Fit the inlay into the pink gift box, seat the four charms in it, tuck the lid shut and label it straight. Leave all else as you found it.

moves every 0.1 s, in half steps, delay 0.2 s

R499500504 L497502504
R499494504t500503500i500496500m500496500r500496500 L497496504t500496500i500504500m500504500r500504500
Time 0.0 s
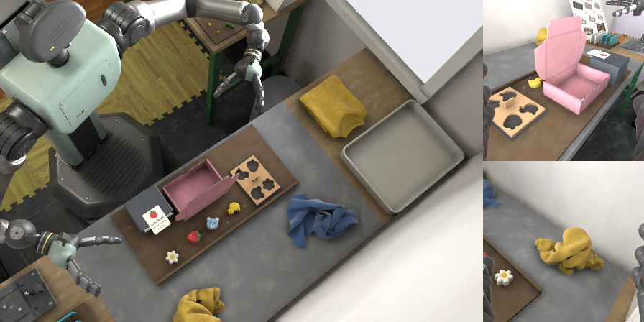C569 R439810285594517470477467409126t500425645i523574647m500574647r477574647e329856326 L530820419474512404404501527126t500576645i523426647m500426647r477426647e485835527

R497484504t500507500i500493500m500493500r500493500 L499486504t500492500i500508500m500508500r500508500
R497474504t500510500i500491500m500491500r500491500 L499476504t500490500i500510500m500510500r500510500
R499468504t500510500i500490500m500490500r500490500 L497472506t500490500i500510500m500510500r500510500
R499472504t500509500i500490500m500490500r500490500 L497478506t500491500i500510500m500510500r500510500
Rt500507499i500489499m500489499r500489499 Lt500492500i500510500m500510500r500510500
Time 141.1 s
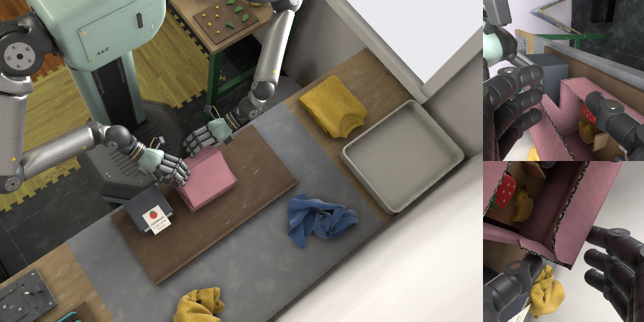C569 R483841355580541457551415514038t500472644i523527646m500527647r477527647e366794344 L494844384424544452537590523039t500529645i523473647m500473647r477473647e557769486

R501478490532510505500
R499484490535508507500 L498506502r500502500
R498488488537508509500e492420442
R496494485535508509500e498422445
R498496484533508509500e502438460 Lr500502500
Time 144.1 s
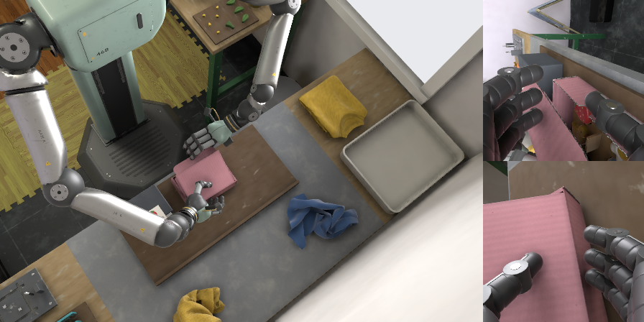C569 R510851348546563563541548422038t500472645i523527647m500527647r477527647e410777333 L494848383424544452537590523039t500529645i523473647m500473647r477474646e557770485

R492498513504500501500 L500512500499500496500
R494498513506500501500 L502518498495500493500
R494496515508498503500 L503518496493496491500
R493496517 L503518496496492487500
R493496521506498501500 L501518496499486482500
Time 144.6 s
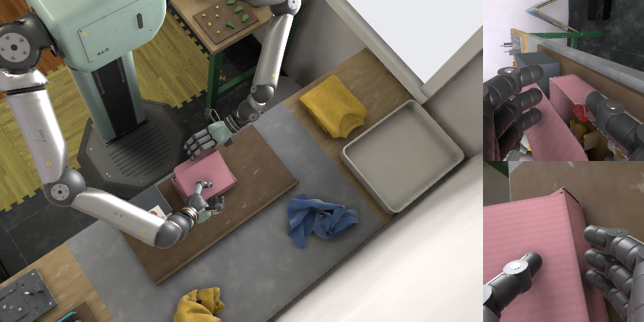C569 R510851348546562564540550423038t500471645i523527647m500527647r477527647e411777334 L495850383425545451539589521039t500529645i523473647m500473647r477472647e557771485

L501514496501484480500
R490496525504496501500r500497500 Lr500503499
Lr500504499
R493498523
R493498523502498500500r500495499 Lr500505499
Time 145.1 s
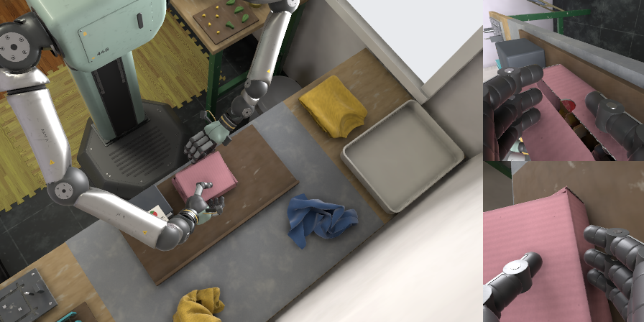C569 R510851347545561566539553425038t500471645i523527647m500527647r477529647e413776334 L496853382436553444548584524039t500529645i523473647m500473647r477471647e556771488

Rr500494499 L498502500
hold
Rr500494499 L500504498502498498500r500505499
R492498529504496501500 L503506494507494495500r500505499
R490498529500496500500r500493499 L505510491509488491500r500506499
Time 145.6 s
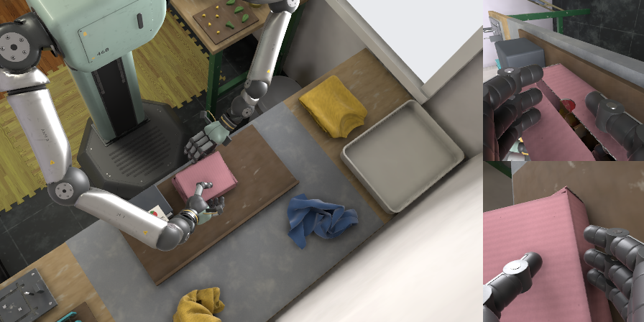C569 R510851347545561566539553425038t500471645i523527647m500527647r477529647e413776334 L496853382437553444549584524039t500529645i523473647m500473647r477472647e556771488

R488502525491498495500 L501512494509484491500
R489504523484498487500 L496516501509482495500
R489502523480498483500r500492499 L492518503506482499500
R489504519478500483500r500491498 L491518505506484501500
R492506513476500484500 L491518505506488503500
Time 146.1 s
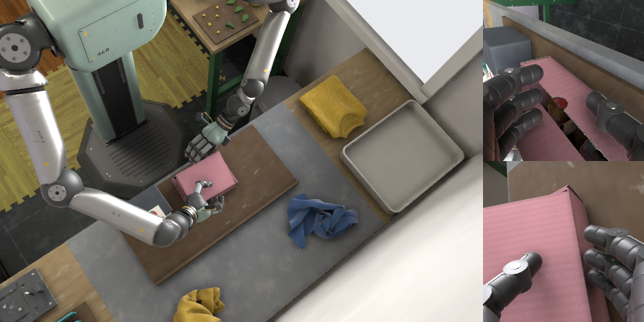C569 R510851348546563562541547422038t500471645i523527647m500527647r477529647e407778333 L497855381445560442550580534039t500529645i523473647m500473647r477474646e556772488

R492508511480500487500r500490498 L492516503504490503500r500501500
R493508509489500492500r500491498 L496508501r500499500
Lr500497501
Lr500496501
Rt500501500 Lr500495501
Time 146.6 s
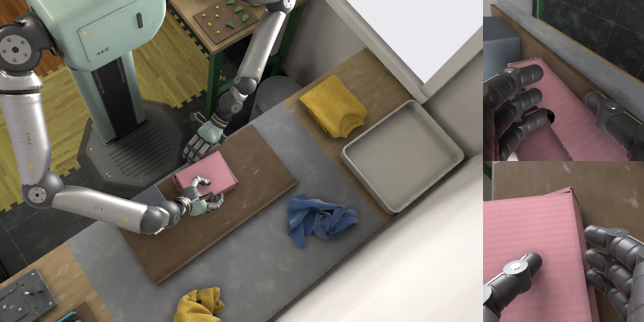C569 R509851350556566550547525415038t500471645i523527647m500527647r477527647e396782333 L495859382451562438545578543039t500529645i523473647m500473647r477478646e554775490

R495508509498502500500r500492498 L499496504r500495501
R493512509492502497500 L497488522r500494501
R492514511488504496500 L498480538r500494501
R492514511483504491500 L509478548r500495501
R492512511478502487500r500496499 L521476548r500498500
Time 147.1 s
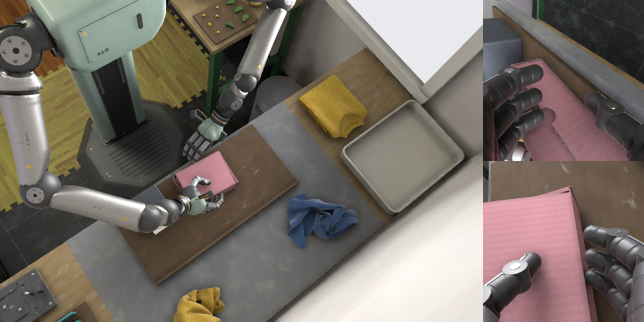C569 R509852350557567547546521414039t500470645i523527647m500527647r477525646e394783333 L495858385452562438545578543039t500529645i523473647m500473647r477474647e554773492

R491512509476502484500r500499500 L534480541r500501500e510466514
R491512509480500487500t500502500 L541484536e511468508
R493508505487500492500r500501500 L546488533
Rt500501500r500501500 L548490533
R498506500r500502501 L550488532
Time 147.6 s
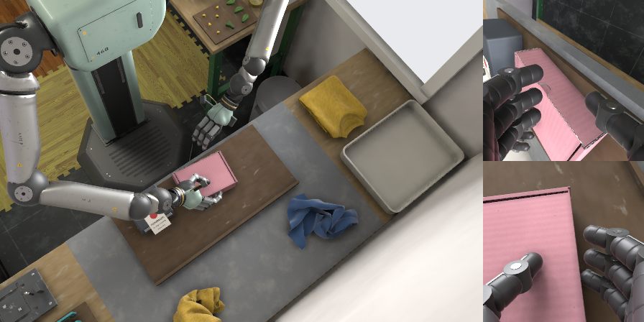C569 R508853352566567535546501411038t500472645i523527647m500527647r477522646e386786335 L504852396452562438545578543039t500529645i523473647m500473647r477472647e556762502

R499500496 L550490530
R501492490r500503501 L544492529
R503486490 L535492523
Rt500499500 L516496514
hold
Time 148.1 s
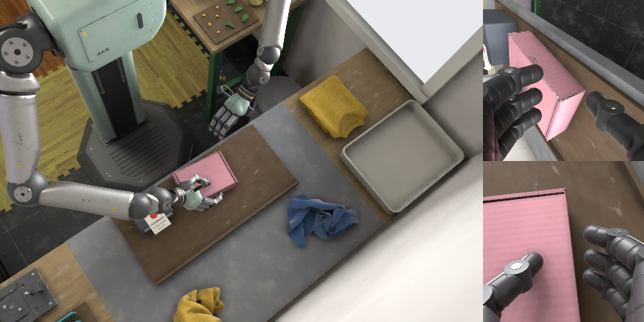C569 R509852350566567534546500411037t500472645i523527647m500527647r477525647e385786335 L517848404451562438545578543039t500529645i523473647m500473647r477472647e556754510

R496500501
hold
hold
L498502502
R496502499
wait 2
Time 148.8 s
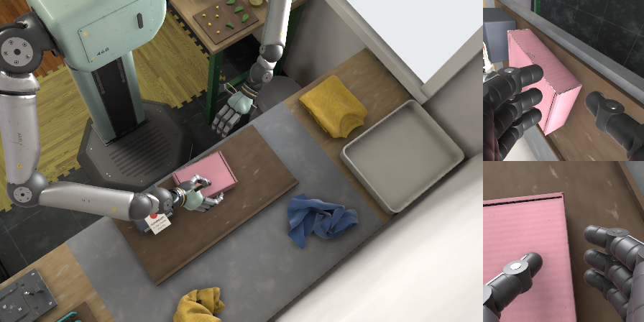C569 R509851350566567534546500411038t500471645i523527647m500527647r477526647e386785334 L519848405451562438545578543039t500529645i523473647m500473647r477472647e555752511

hold
R496498501 L498500502
R496488501e531482498 L498490502e506504475
R498474502e533466499 L496474501e506488475
R498460502e531456498 L496460501e505476477
R495452503e529454498 L495452503e507470481
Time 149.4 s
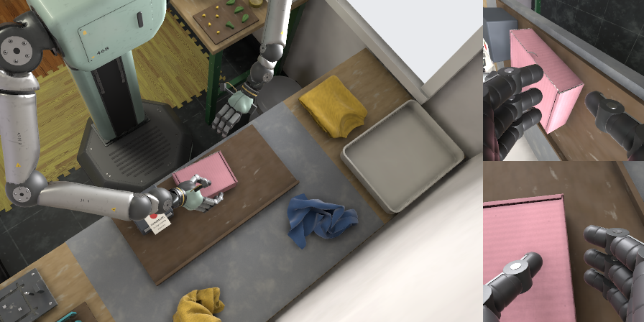C569 R509848349566567534546500411038t500471645i523527647m500527647r477526647e386784334 L519846405451562438545578543039t500529645i523473647m500473647r477472647e556751512

R496448501e529452496 L497450504e507468481
R496456501e531456498 L497458504e505474479
R496462501e532458501 L496462501e505478477
R498460502e532456501 L496460501e508476475
R498460502e533456499 L496460501e508476475
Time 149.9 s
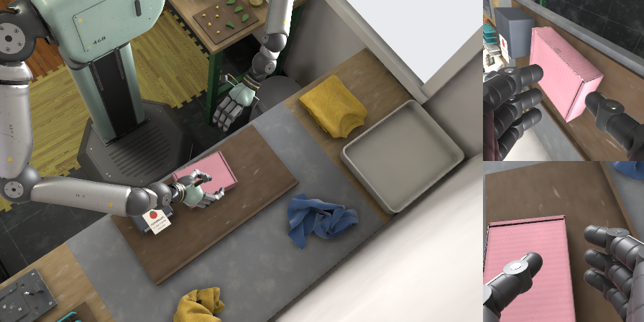C569 R509836350566567534546500411038t500471645i523527647m500527647r477526647e385772333 L519833405451562438545578543039t500529645i523473647m500473647r477472647e555738512

R496462501e533458499 L496464501e508480475
R496470501e532462501 L498472502e506484473
R496484501e534472503 L498486502e506496471
hold
hold
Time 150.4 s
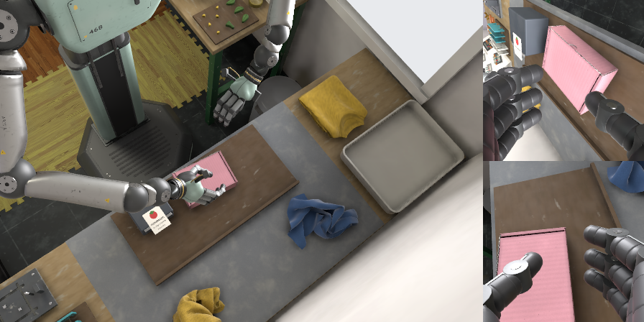C569 R509826349566567534546500411038t500471645i523527647m500527647r477526647e385761334 L519823405451562438545578543039t500529645i523473647m500473647r477472647e556728512

hold
hold
L495500503
hold
R494502501 B500500501
R492502499500502500500 B500499503
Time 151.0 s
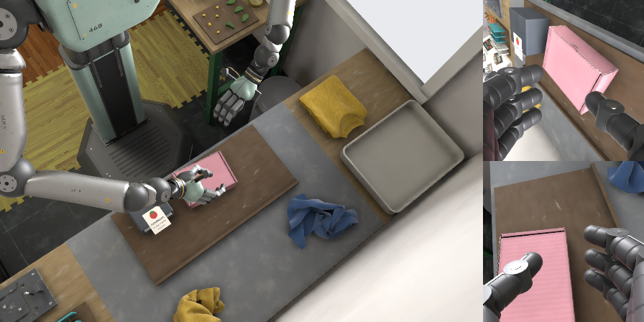C569 R509826350566567534546500411038t500471645i523527647m500527647r477526647e385759334 L519823405451562438545578543039t500529645i523473647m500473647r477472647e556727511

R492500499 B500499504
R490500497500502500500 B500499505
R490502497 B500499506
R490502497500502500500 B500498507
R488500496500504500500 B501498508
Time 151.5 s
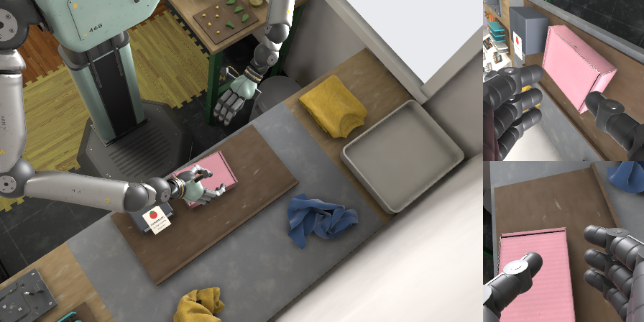C569 R509826350566567534546500411038t500471645i523527647m500527647r477526647e385759333 L519823406452562438544578543039t500529645i523473647m500473647r477472647e555727513

R485500494500504500500 B501497509
R483502489500504500500 B500497510
R483502489498506500500 B500497511
R481500493498506500500 B501497512
R481500493500504500500 B501497513
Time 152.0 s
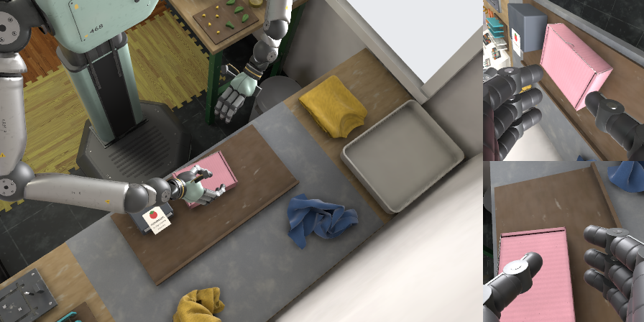C569 R509826349566567534546500411038t500471645i523527647m500527647r477526647e385759331 L520823408454562436543578545039t500529645i523473647m500473647r477472647e552727516

R482502487500506500500 B500496515
R482502487500506500500 B500496515
R477502489500506500500 B500496516
R476502486500508500500 B500496517
R480502487500508500500 B500495517
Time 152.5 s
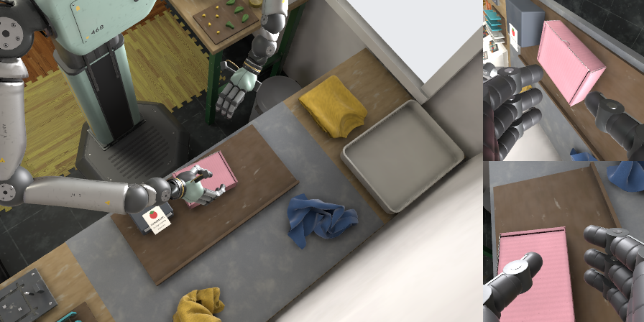C569 R509826349566567533545500411038t500471645i523527647m500527647r477526647e385759328 L521823412457562434541578547039t500529645i523473647m500473647r477472647e547727521

R480502487500508500500 B500495517
R482502487500508500500 B500495519
R481500491498508500500 B501494521
R481500491498508500500 B501494522
R481502489500508502500 B501495522
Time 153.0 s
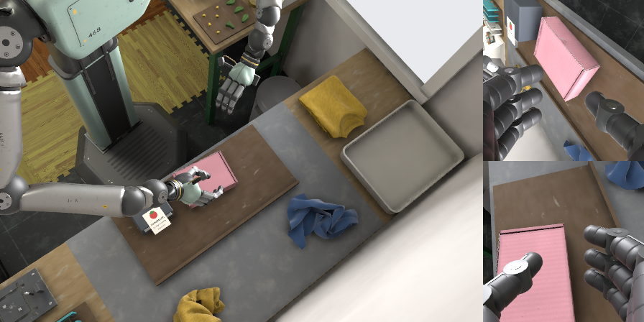C569 R508826348566567533545500411038t500471645i523527647m500527647r477526647e385759324 L520823415462562432538578550039t500529645i523473647m500473647r477472647e540727528

R482502487500508502500 B501495521
R480502485500510500500 B502495522
R475504480500510500500e477488493 B502495523
R471504478500510500500 B501494524
R471502480500510500500 B501494523
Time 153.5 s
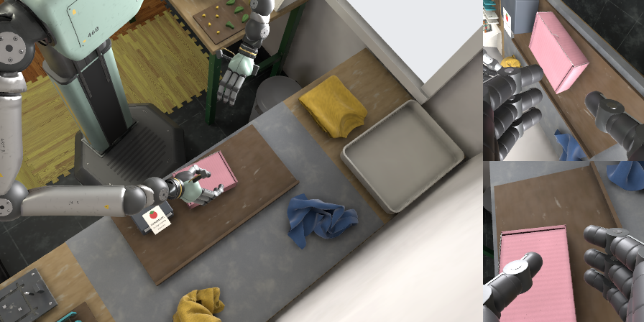C569 R508825349566567533545500411038t500471645i523527647m500527647r477526647e387758318 L522823424468562428533578553039t500529645i523473647m500473647r477472647e532727535

R468500483500510500500 B501494524
R472500484500510500500 B501494524
R474500486500508500500 B501493525
R472500486498508500500 B501493525
R470502482498510500500 B501494525
